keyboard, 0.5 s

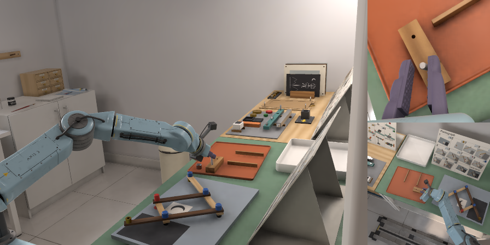R 69 495 1214, 55 62 56, 71 1 -70, 18. Base. Camera 559, -2 28 96, 100 7 0

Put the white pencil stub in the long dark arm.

> x17
